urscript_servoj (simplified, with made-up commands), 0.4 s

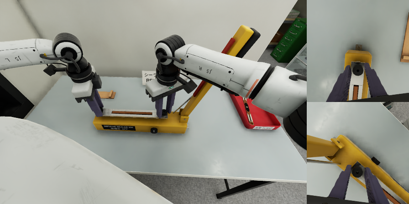R joints 90 -17 -94 57 -89 87 -164, 439 155 106, 1 0 -100, -86 51 0, 34. L joints 9 91 -14 126 -92 85 165, 324 392 105, 1 0 -100, 77 63 0, 34. Torso joints 319. Base. Head 29 48. Camera 139 38 526, 58 32 -75, 48 -88 0
right: servoj([1.5650, -0.3050, -1.6344, 1.0009, -1.5464, 1.5121, -2.8711])
right: rq_move(187)
left: servoj([0.1574, 1.5860, -0.2406, 2.2002, -1.6109, 1.4905, 2.8862])
left: rq_move(187)
set_torso([0.319])
set_base([0.000, 0.000, 0.0000])
set_head([0.5043, 0.8443])

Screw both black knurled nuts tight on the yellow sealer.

right: servoj([1.5672, -0.3089, -1.6379, 0.9981, -1.5485, 1.5160, -2.8691])
right: rq_move(255)
left: servoj([0.1574, 1.5856, -0.2405, 2.2001, -1.6110, 1.4906, 2.8848])
left: rq_move(249)
set_head([0.5027, 0.8439])
